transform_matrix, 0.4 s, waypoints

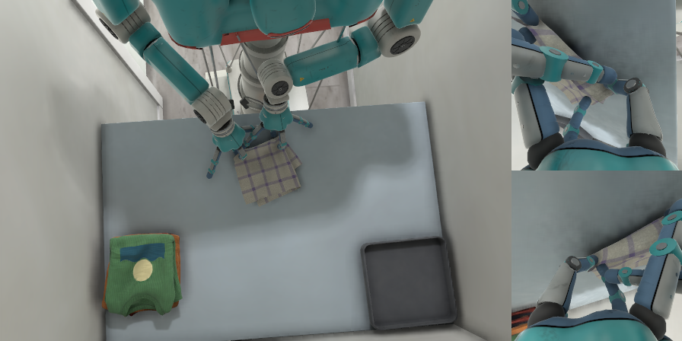R 286 -115 829, 39 20 -90, 74 52 43, 1, tips 0 -6 123, 99 0 106, 0 8 123, -99 0 106. L 264 -7 830, 49 -2 -87, -85 -22 -47, 30, tips 0 22 123, 99 0 106, 0 -21 123, -98 0 107. Base. Camera 482 -100 1932, -13 2 -99, 16 99 0
right matrix: -0.554 0.736 0.389 0.286 0.830 0.522 0.196 -0.115 -0.058 0.432 -0.900 0.829; gripper: 0.001; thumb: 0.000 -0.006 0.123; index: 0.099 0.000 0.106; middle: 0.000 0.008 0.123; ring: -0.099 0.000 0.106
left matrix: 0.183 -0.853 0.488 0.264 -0.976 -0.219 -0.017 -0.007 0.121 -0.473 -0.872 0.830; gripper: 0.030; thumb: 0.000 0.022 0.123; index: 0.099 0.000 0.106; middle: 0.000 -0.021 0.123; ring: -0.098 0.000 0.107
base: 0.000 0.000 0.000

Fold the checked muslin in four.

right matrix: -0.555 0.735 0.389 0.286 0.830 0.522 0.197 -0.115 -0.058 0.433 -0.900 0.829; gripper: 0.000; thumb: 0.000 -0.002 0.121; index: 0.100 0.000 0.104; middle: 0.000 0.002 0.120
left matrix: 0.183 -0.853 0.488 0.258 -0.976 -0.219 -0.017 0.009 0.121 -0.473 -0.872 0.830; thumb: 0.000 0.022 0.124; middle: 0.000 -0.022 0.123; ring: -0.098 0.000 0.106
base: 0.000 0.000 0.001
